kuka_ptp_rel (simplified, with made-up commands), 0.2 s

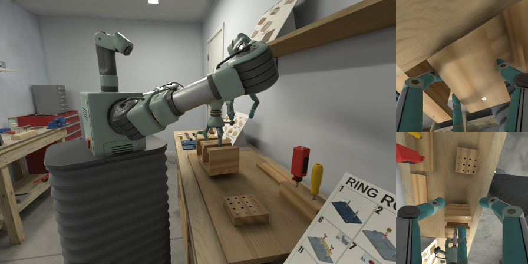R joints 125 54 -94 106 -115 137 51, 414 -297 361, 0 0 -100, -68 73 0, 75, tips 0 -45 146, 39 23 147, -39 23 147. L joints 102 6 -104 76 -105 97 -74, 543 -15 165, 0 0 -100, -35 -94 0, 85, tips 0 73 145, 29 -28 146, -25 -29 145. Torso joints 405. Base. Camera -127 -802 462, 56 80 -22, 82 -58 -1

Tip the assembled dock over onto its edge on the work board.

R: PTP_REL {A1 -0.07, A2 -0.02, A3 -0.10, A4 -0.20, A5 -0.05, A6 -0.06, A7 -0.17}
R: GRIP(74.9)
L: PTP_REL {A1 -0.06, A2 -0.15, A3 -0.05, A4 -0.36, A5 0.04, A6 0.04, A7 -0.23}
L: GRIP(70.0)
SET_base({forward -1.2, left -4.5, turn_left 0.15})
